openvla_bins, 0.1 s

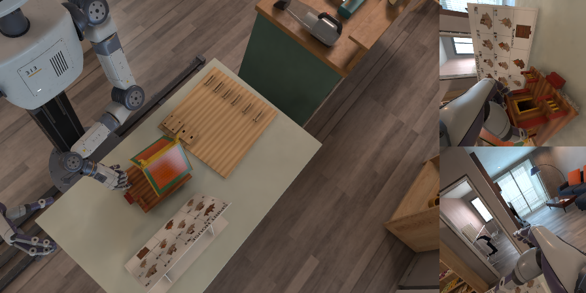R -420 189 910, 89 -2 46, 25 85 -46, 96, tips 15 -12 123, 21 106 124, 4 106 125, -13 107 122, -28 104 102. L -377 115 1442, 46 -14 88, -62 -76 21, 51, tips 15 -2 125, 15 -91 125, 6 -44 74, -10 -40 66, -21 -39 59. Base. Camera 1581, 13 -37 -92

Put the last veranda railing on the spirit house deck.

128 128 128 128 128 128 255 128 128 128 128 128 128 128 128 128 128 128 128 128 128 128 124 132 124 127 131 136 134 128 128 128 128 128 128 128 128 128 128 128 128 128 128 128 128 128 128
